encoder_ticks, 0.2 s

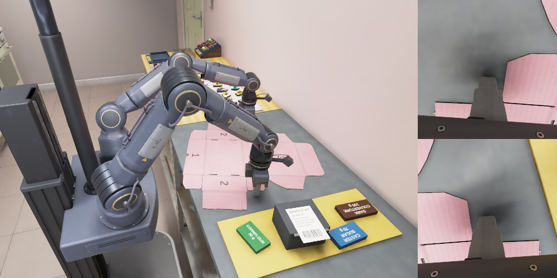R joints -16 37 -21 94 -10 51 26, 501 -216 20, 0 0 -100, -35 -94 0, 0. L joints -3 60 2 49 -22 73 -9, 649 190 18, 0 0 -100, -34 -94 0, 0. Torso joints 466. Base. Camera 135 -818 708, 25 79 -56, 95 -31 0
1864,2469,1812,3116,1935,2626,2343,0,2015,2730,2067,2607,1792,2883,1942,0,466,0,0,2048

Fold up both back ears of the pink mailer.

1867,2476,1813,3121,1936,2613,2343,0,2018,2734,2066,2612,1791,2873,1943,0,466,0,0,2048
